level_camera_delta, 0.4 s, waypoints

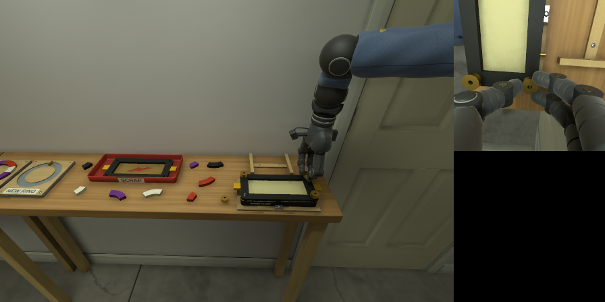R 261 465 539, -1 100 -1, 2 1 100, 11, tips 0 -20 176, 15 13 177, -15 13 178. Base. Head 2 35. Camera 1413, 0 58 82, 100 0 0

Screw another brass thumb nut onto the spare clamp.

R500497500500496500506t500498500i500503500m500503500 B500500500 E500500
